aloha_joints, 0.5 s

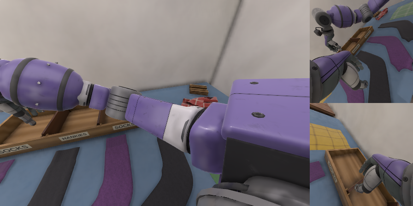R joints 109 10 -51 76 30 -97 50, 676 -28 131, 1 -1 -100, 99 -12 1, 39, tips 15 20 124, 21 74 125, 4 74 125, -13 74 122. L joints 3 115 33 121 128 -45 -35, 443 196 129, 0 1 -100, -39 92 1, 38, tips 15 -22 124, 21 -74 125, 4 -77 125, -12 -76 122. Torso joints 282. Base. Head -55 38. Camera 173 -71 396, 45 -65 -62, -82 -57 0
[0.050, 2.007, 0.571, 2.109, 2.227, -0.792, -0.609, 0.40, 0.015, -0.022, 0.124, 0.021, -0.074, 0.125, 0.004, -0.077, 0.125, -0.012, -0.076, 0.122, 1.905, 0.170, -0.898, 1.330, 0.526, -1.693, 0.880, 0.40, 0.015, 0.020, 0.124, 0.021, 0.074, 0.125, 0.004, 0.074, 0.125, -0.013, 0.074, 0.122, 0.282, 0.000, 0.000, 0.000, -0.960, 0.664]

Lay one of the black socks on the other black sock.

[-0.040, 2.059, 0.631, 2.085, 2.281, -0.770, -0.703, 0.42, 0.015, -0.019, 0.124, 0.021, -0.075, 0.125, 0.004, -0.074, 0.125, -0.012, -0.074, 0.122, 1.913, 0.138, -0.899, 1.311, 0.495, -1.749, 0.961, 0.41, 0.015, 0.020, 0.124, 0.021, 0.074, 0.125, 0.004, 0.074, 0.125, -0.013, 0.074, 0.122, 0.282, 0.000, 0.000, 0.000, -0.960, 0.664]
